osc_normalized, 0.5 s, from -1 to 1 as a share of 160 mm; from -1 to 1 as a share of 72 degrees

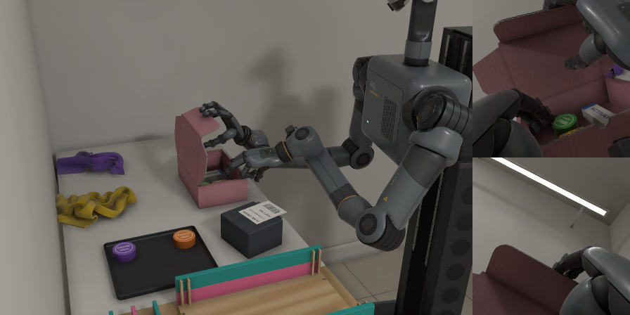R 589 -180 193, 92 40 -5, 5 1 100, 87, tips 16 -2 124, 28 98 124, 6 105 121, -13 40 66. L 488 -118 63, 38 -35 -86, -92 -18 -34, 82, tips 17 2 124, 28 -98 125, 6 -96 125, -13 -40 66. Base. Camera 723 1223 736, -14 -90 -41, -99 16 0

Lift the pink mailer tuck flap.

[-0.069, -0.020, 0.080, 0.000, 0.000, 0.000, -0.74, 0.000, 0.000, 0.000, 0.001, 0.000, 0.004, 0.000, -0.031, 0.012, 0.000, 0.000, 0.000, 0.000, -0.001, 0.090, 0.000, 0.000, 0.000, -0.73, 0.000, 0.000, 0.000, -0.001, 0.008, 0.000, 0.000, 0.000, 0.000, 0.000, 0.000, 0.000, 0.000, 0.000, 0.000]
